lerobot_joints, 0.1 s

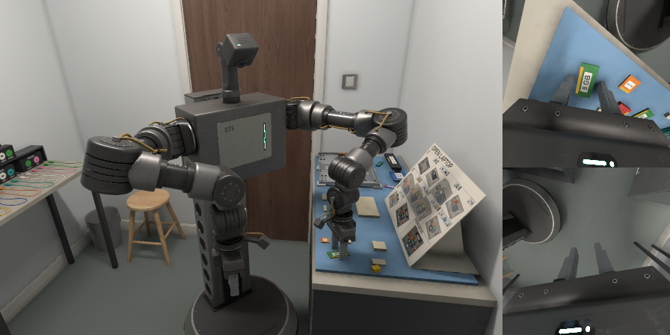R joints 108 37 -118 121 -68 4 102, 453 -259 904, 0 0 -100, 93 -36 0, 31. L joints 94 18 -113 111 -68 -5 68, 454 137 825, 1 0 -100, -92 39 0, 45. Torso joints 704. Base. Camera 1017 -547 1509, -77 49 -40, 55 83 -4
{"right_j1.pos": 107.8, "right_j2.pos": 37.1, "right_j3.pos": -117.7, "right_j4.pos": 120.9, "right_j5.pos": -68.4, "right_j6.pos": 3.5, "right_j7.pos": 102.5, "right_grip.pos": 28, "left_j1.pos": 93.6, "left_j2.pos": 18.4, "left_j3.pos": -113.1, "left_j4.pos": 110.9, "left_j5.pos": -68.3, "left_j6.pos": -4.8, "left_j7.pos": 68.1, "left_grip.pos": 41, "t1.pos": 703.6, "forward.pos": 0.0, "left.pos": 0.0, "turn_left.pos": 0.0}

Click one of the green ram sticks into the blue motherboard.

{"right_j1.pos": 107.8, "right_j2.pos": 37.1, "right_j3.pos": -117.7, "right_j4.pos": 120.9, "right_j5.pos": -68.4, "right_j6.pos": 3.5, "right_j7.pos": 102.5, "right_grip.pos": 28, "left_j1.pos": 93.5, "left_j2.pos": 18.4, "left_j3.pos": -113.2, "left_j4.pos": 110.8, "left_j5.pos": -68.2, "left_j6.pos": -4.9, "left_j7.pos": 68.1, "left_grip.pos": 23, "t1.pos": 703.6, "forward.pos": 0.0, "left.pos": 0.0, "turn_left.pos": 0.0}
